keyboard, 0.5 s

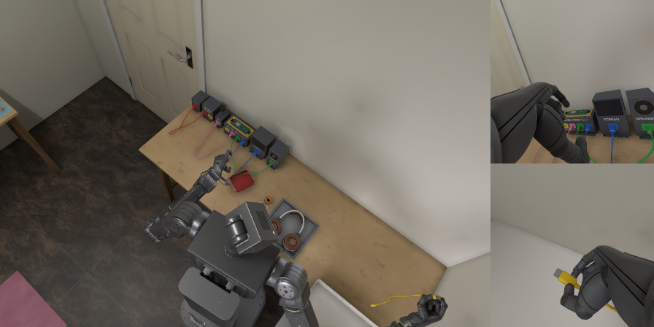R 673 1132 160, 15 -45 88, 99 0 -17, 3, tips 15 29 90, 15 50 91, 5 38 52, -9 36 46, -19 36 43. L 31 1494 807, 52 75 42, -2 50 -87, 35, tips 13 -7 93, 13 -72 94, 5 -37 63, -8 -34 55, -18 -33 50. Base. Camera 1700, 6 88 47, 100 -7 0

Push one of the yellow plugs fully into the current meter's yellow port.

R> x3 L> x1
